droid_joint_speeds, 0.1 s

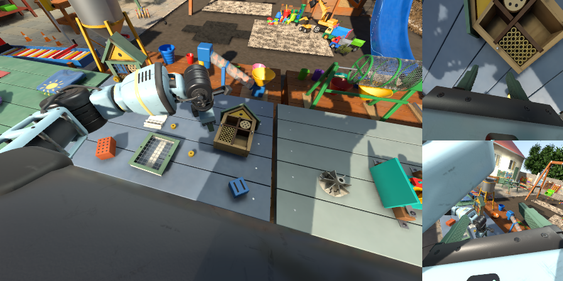R joints 105 37 -18 141 -108 77 18, 374 -92 553, 60 80 -7, 74 -52 42, 110. L joints 98 33 -76 102 -117 87 2, 550 124 106, 26 -7 -96, -87 -45 -20, 62. Torso joints 399. Base. Head 15 56. Camera 185 18 531, 54 15 -83, 26 -97 0

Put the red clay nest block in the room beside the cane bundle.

[0.00, 0.00, 0.00, 0.00, 0.00, 0.00, 0.00, 0.00, -0.01, 0.75, -0.08, 0.62, 0.07, -0.03, -0.94, 0.44, 0.000, 0.000, 0.000, 0.00, 0.00, 0.00]
